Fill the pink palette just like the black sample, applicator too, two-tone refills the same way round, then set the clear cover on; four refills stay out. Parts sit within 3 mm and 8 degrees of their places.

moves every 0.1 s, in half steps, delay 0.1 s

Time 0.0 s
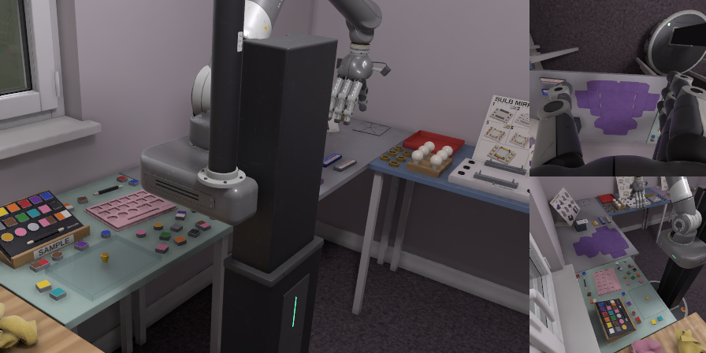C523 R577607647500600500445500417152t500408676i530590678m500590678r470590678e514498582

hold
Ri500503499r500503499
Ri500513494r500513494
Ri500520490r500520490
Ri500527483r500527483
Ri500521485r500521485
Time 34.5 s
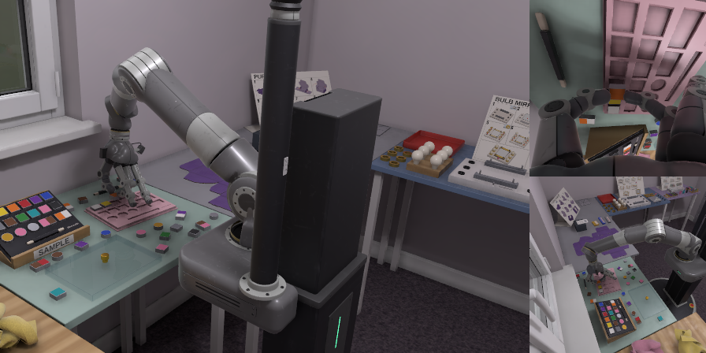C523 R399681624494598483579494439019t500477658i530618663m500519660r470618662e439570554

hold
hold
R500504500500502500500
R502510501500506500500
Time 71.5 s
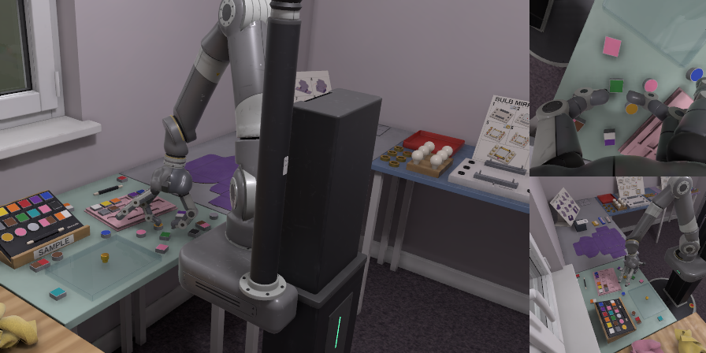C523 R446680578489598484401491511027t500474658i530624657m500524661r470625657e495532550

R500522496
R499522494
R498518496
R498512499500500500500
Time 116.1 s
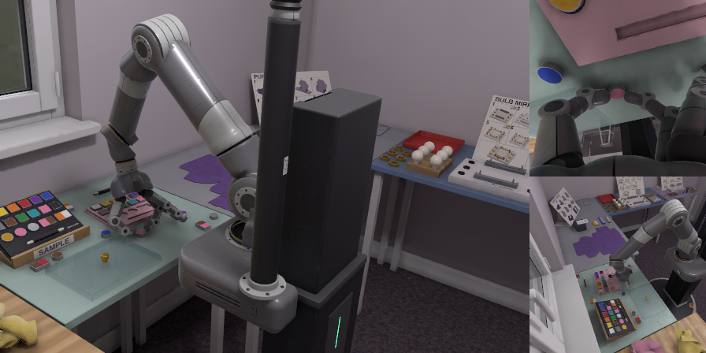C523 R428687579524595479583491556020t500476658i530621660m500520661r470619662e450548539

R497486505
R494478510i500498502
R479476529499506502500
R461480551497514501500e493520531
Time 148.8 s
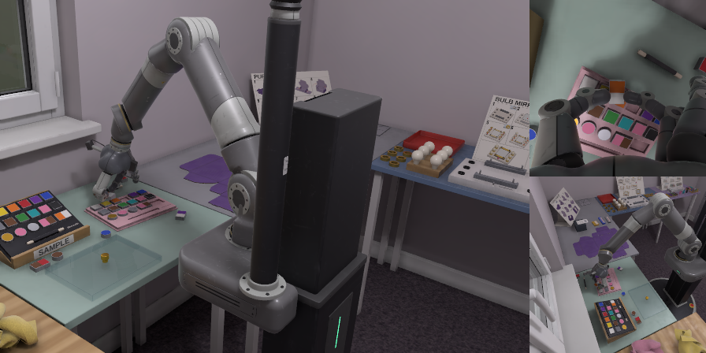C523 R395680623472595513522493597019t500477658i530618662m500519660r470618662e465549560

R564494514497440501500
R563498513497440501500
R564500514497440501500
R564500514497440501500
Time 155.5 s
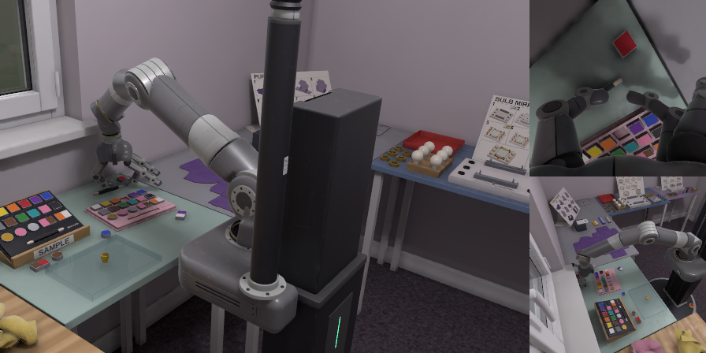C523 R395686652505598519596490525027t500474658i530625657m500524660r470624657e440577563

R523502512
R533502518
R542502524
R545502526501500498500
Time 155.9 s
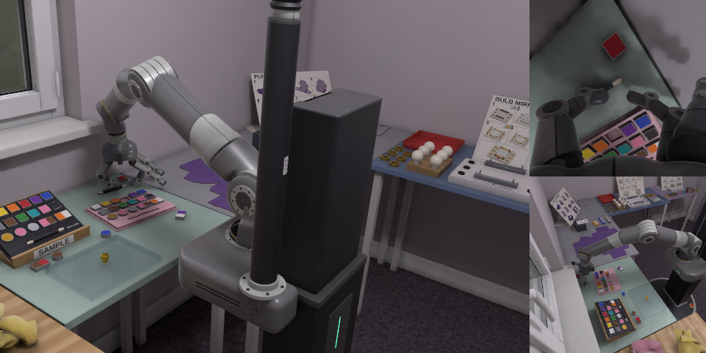C523 R399686654505598519596490525027t500474658i530625657m500524660r470624657e442576564

R542502524
R537502521
R528502515
R517502511
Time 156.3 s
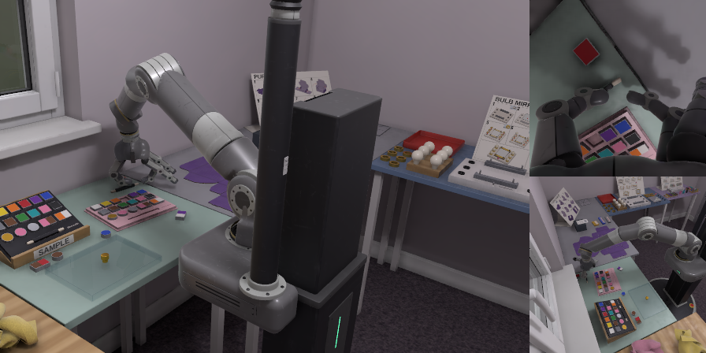C523 R408686659505598519596490525027t500474658i530625657m500524660r470624657e445574567

R507498504
R502494501
R500486500
R498482499500502500500t500505500m500495500
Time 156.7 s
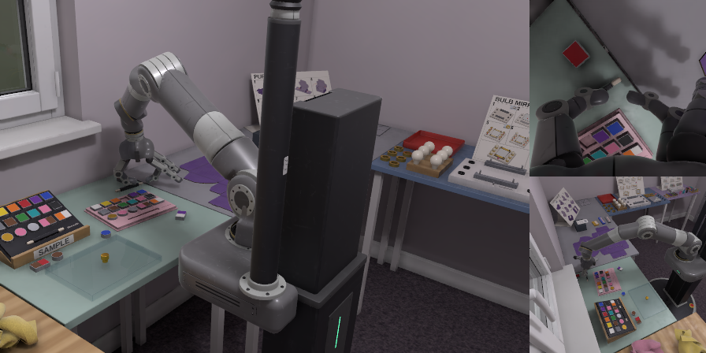C523 R410685660506598519596489525027t500474658i530625657m500524660r470624657e446573568

R496488500497508501500t500506500
R494494499494516499500m500495500
R489496498489530498500t500504500m500496500
R486496496484544499500t500499499i500498502m500498499r500498502
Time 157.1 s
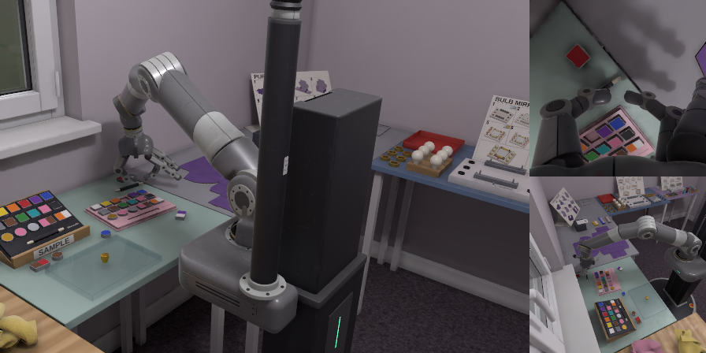C523 R410683660507598517598490519018t500478658i530625657m500520660r470624657e446574568

R486496496480554502500t500501500i500501500m500499500r500501500
R486496496479558503500t500499499i500499501m500498499r500499501
R486496496480560506500i500498502r500497502
R487498494480560509500t500501500i500499500r500499500
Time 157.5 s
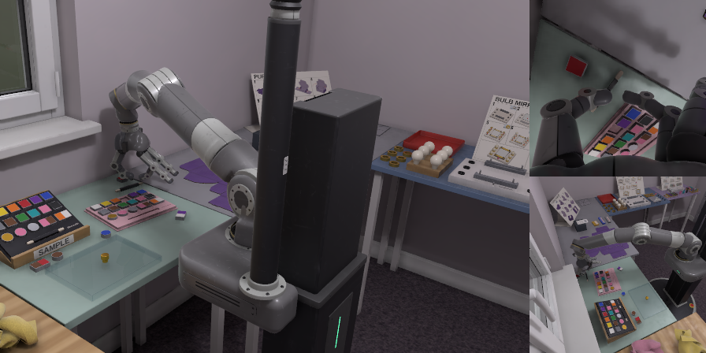C523 R407681659510600500598490482015t500479658i530625657m500517660r470625657e444586574

R490498496481556512500i500503497m500501500r500505496
R490498496484548511500m500501501r500505496
R490498496487534509500r500505496
R493500496491522506500t500501500i500505496r500503497
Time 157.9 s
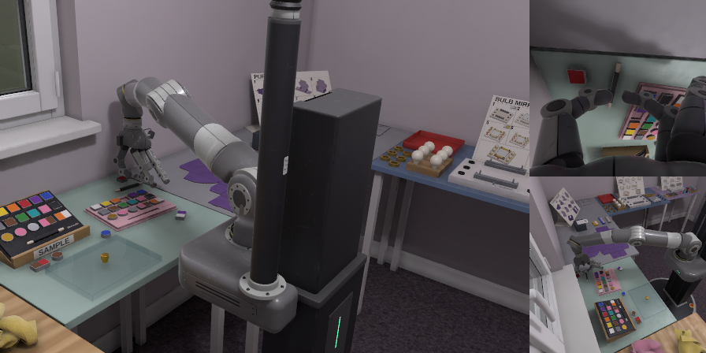C523 R404681657500599485582492444014t500480658i530621660m500517660r470622660e448594582

hold
Ri500502498r500503497
R500500500
hold
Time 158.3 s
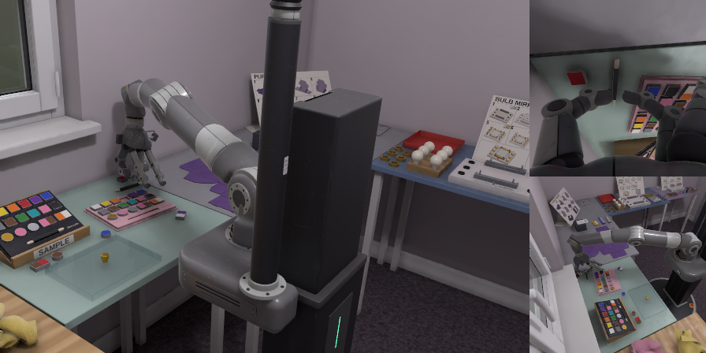C523 R403681657495598481577492437014t500480658i530625657m500517660r470622659e450595583

R500502500
R498508499500502500500
R498516499
R497522498502502501500
R497522498502502501500
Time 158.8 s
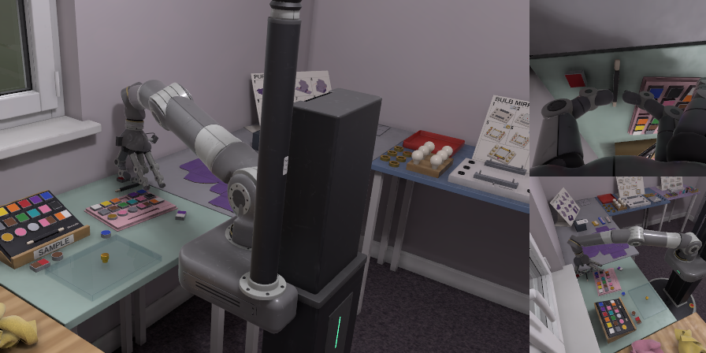C523 R402683657495598482576492436014t500481658i530625657m500517660r470622659e449596583

R497518498500502500500
R498512499
R500506500
hold
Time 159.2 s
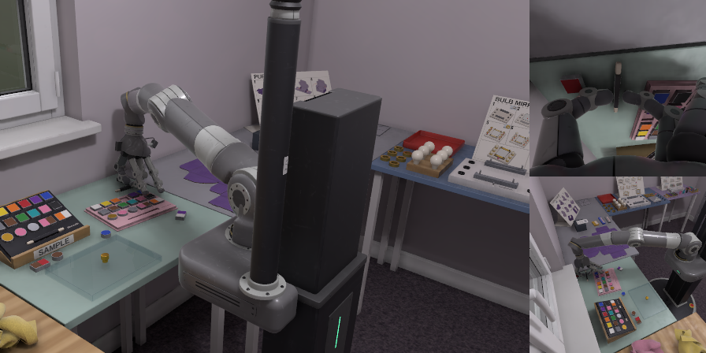C523 R402687656495598482575492435014t500481658i530625657m500517660r470622659e449597583

Rt500504500m500495500r500502498
Rt500505500
Rm500495499
Rt500504500m500495499r500503497
Rt500503500m500495500
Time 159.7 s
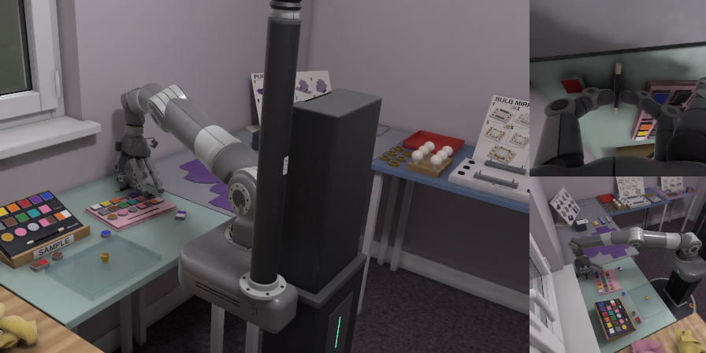C523 R402687656494598482575492435005t500484658i530625657m500513660r470621660e449597583

Rt500504500m500495500
Rt500500499i500498501m500499499r500503497
Ri500496503r500502498
Ri500496504r500501499
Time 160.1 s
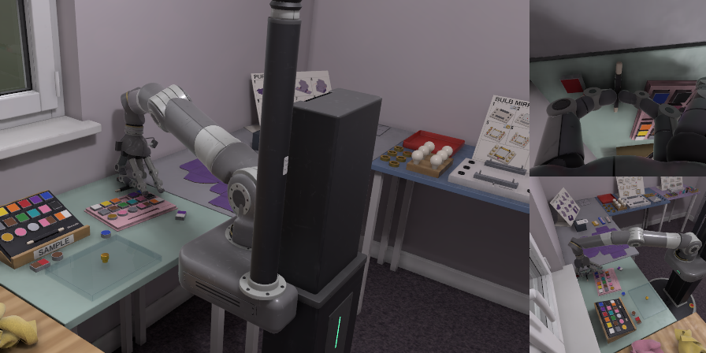C523 R402687656494598482575492435001t500486658i530624657m500511661r470621661e449597583

Rt500501500i500497503m500498499
Rt500501500i500497503
Ri500498501r500502498
hold
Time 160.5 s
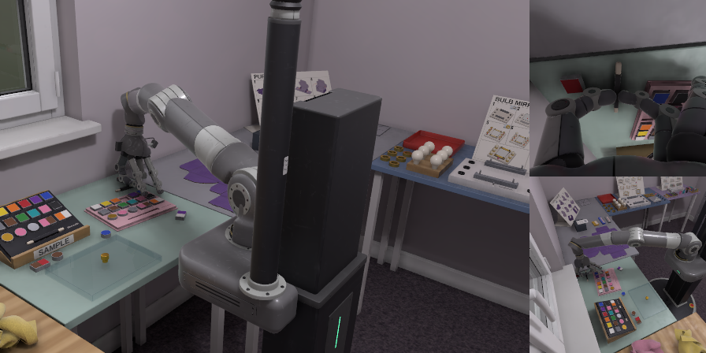C523 R402687656494598482575492435002t500485658i530620661m500511660r470619662e449597583

hold
R500498500i500499501
R500494500
R501484503
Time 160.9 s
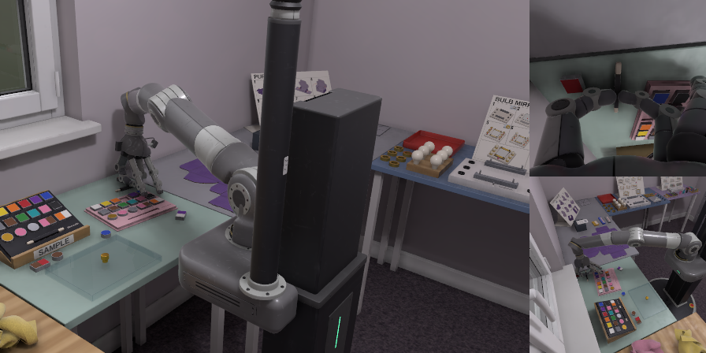C523 R402687656495598482575492435002t500485658i530619662m500511660r470617664e449597583

R504476500
R513476480
R521480454
R526482436
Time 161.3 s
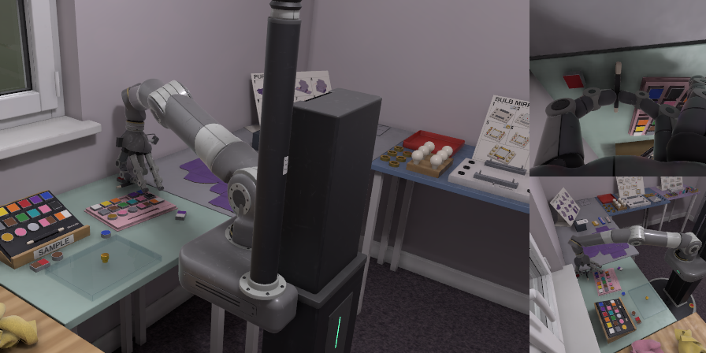C523 R403683655494598482575492435002t500485658i530618663m500510660r470617664e449592581

R533486424
R538490417
R541492412
R543494409
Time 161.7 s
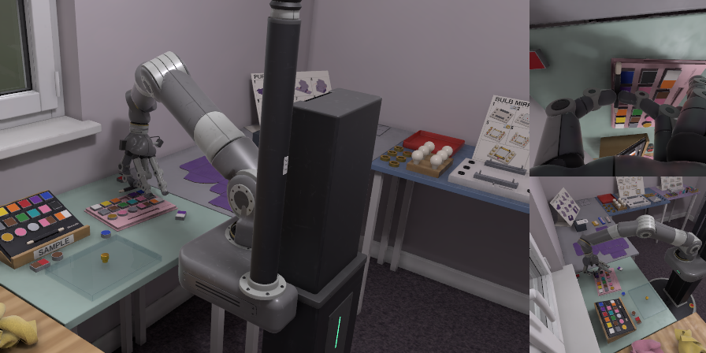C523 R409680641494598482575493435002t500485658i530617663m500510660r470617664e448571568

R543496409e521430444
R540498410
R539502416
R533506429
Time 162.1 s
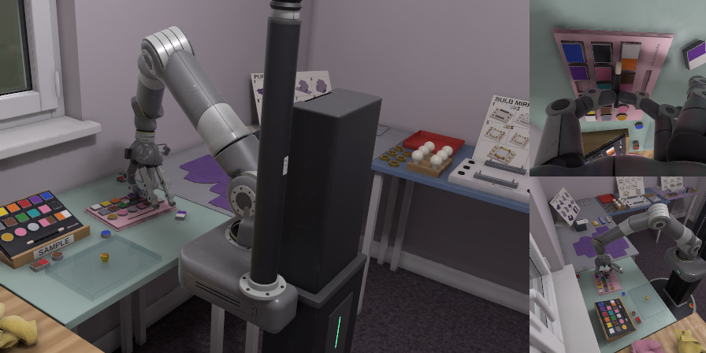C523 R419679619494598483575493435002t500485658i530617663m500510660r470617664e452555555

R524508451
R514506471
hold
hold
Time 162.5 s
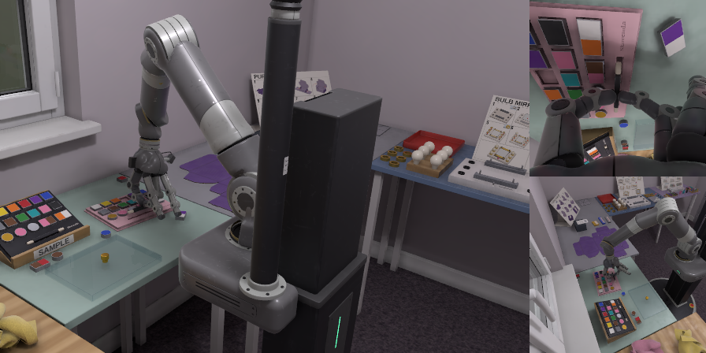C523 R424681607494598482575493435002t500485658i530617663m500510660r470617664e454549548

hold
R502506501
R502510501
R500512500
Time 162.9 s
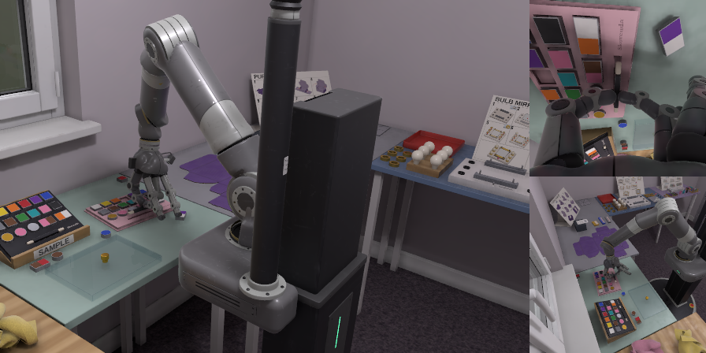C523 R425681607494598482575492435002t500485658i530617663m500510660r470617664e454549549

R500512500
R500512500
R500510500
R500508500
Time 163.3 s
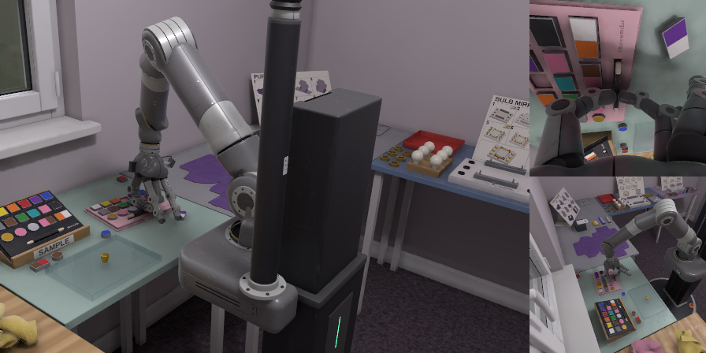C523 R425684607495598482575492435002t500485658i530617663m500510660r470617664e453551550

R500508500r500503497
Rm500499500r500501499
Rt500499500m500501500r500501500
Rt500497500m500502500
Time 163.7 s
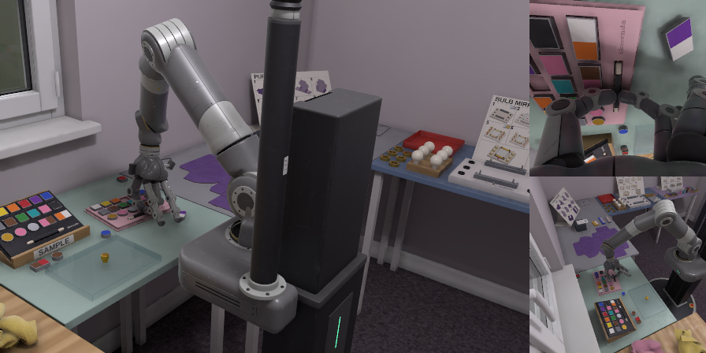C523 R425685607495598482576492435002t500486658i530617663m500511660r470615665e452551550

Rt500496500m500504500
Rt500495500m500504500r500500501
Rm500503500r500498502
Rr500499500
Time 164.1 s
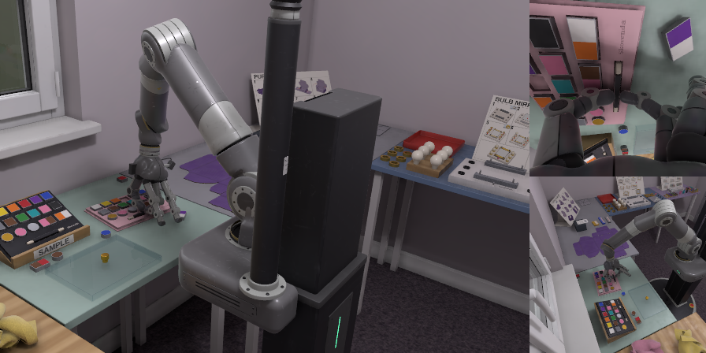C523 R425685607494598482576492435008t500482658i530617663m500514660r470617664e452551550

Rt500497501r500502498
hold
hold
R502490501
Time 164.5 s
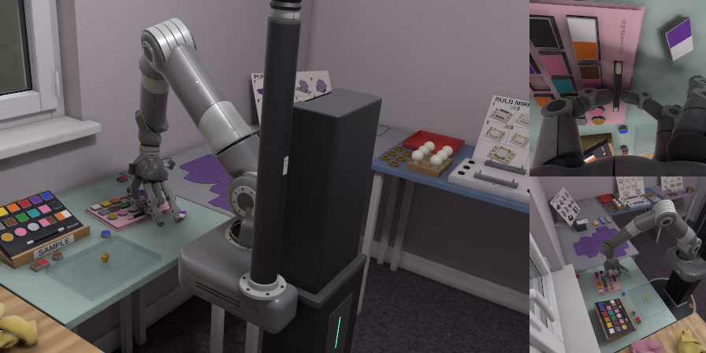C523 R425685607494598482576492435012t500480658i530617663m500515660r470612667e453551550

R500478507500498500500t500495501i500502499m500505500r500507495
R488474530504484498500t500493500i500504497m500509500r500506495
R473478554509468494500t500495500i500505496
R463488567513454491500i500504496r500505496
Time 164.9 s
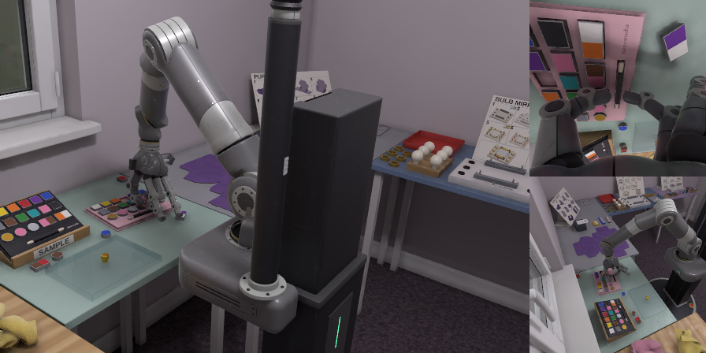C523 R424681610496598483579493439020t500476658i530620661m500520660r470614666e453551550

R462492568515444491500r500507495
R463494567519440493500i500503497r500506495
R464496565519440496500r500505495
R465496563520440498500r500506495
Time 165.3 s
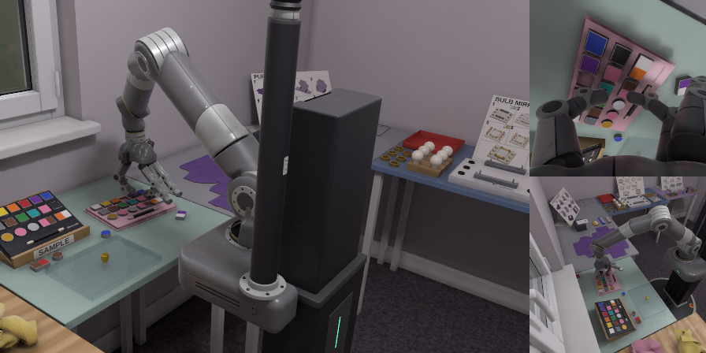C523 R416679625507600494596492474027t500473658i530620661m500524660r470619662e448558553

R467498564522440499500i500505496
R468498562522442502500
R469500561520442506500i500502498
R468500562519440507500
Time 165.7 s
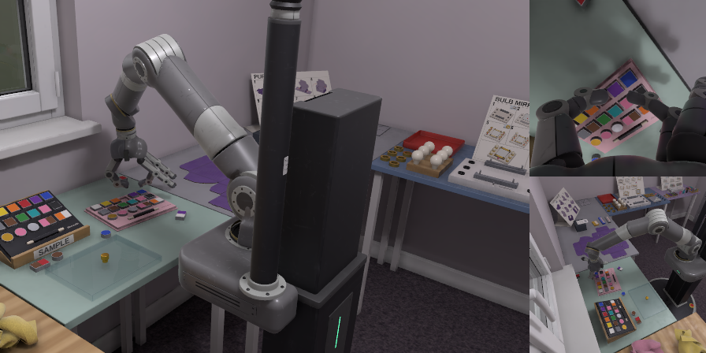C523 R409679639507599512598491518028t500473658i530625657m500524660r470625657e446561556

R470500564520440510500
R469500565519440512500
R469502568518442513500
R469506568515446514500
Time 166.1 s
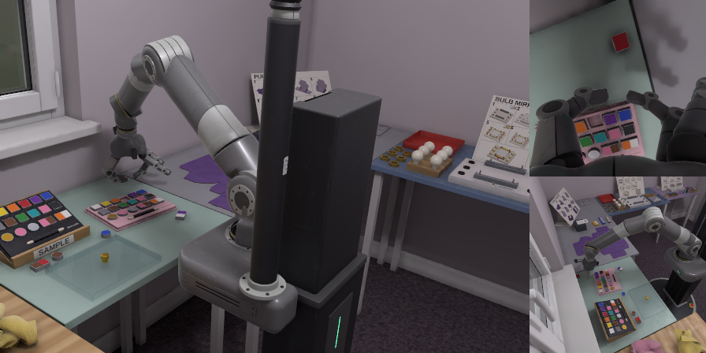C523 R401679654492596525580491559028t500473658i530625657m500524660r470625657e451563563

R471508565510452514500
R478506550507468511500
R487506532505484508500
R492502514
